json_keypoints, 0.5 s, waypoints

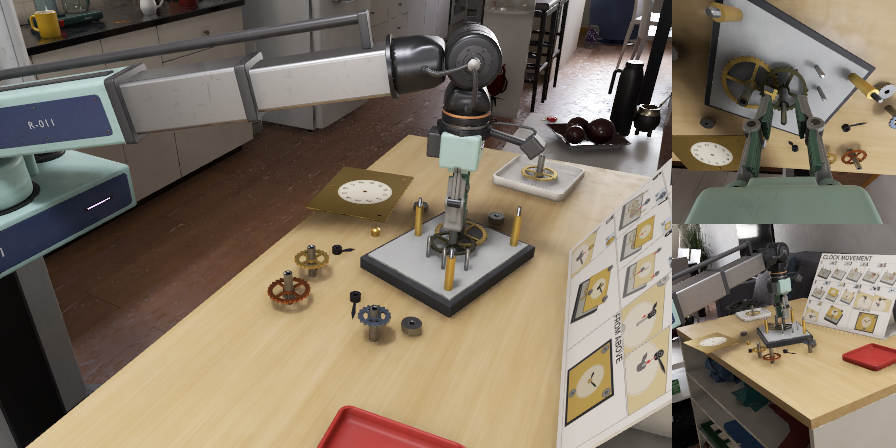R 784 268 89, 0 0 -100, 18 -98 0, 27. Base. Camera 996 -444 489, -44 75 -50, 87 50 -1
{"arm": {"points": [784.4, 268.4, 209.4, 780.0, 290.9, 89.3, 788.4, 244.8, 89.5]}, "base": [0.0, 0.0, 0.000]}

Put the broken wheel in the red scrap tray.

{"arm": {"points": [784.3, 268.3, 196.9, 782.5, 277.7, 76.9, 786.1, 258.0, 77.0]}, "base": [0.0, -0.2, 0.000]}
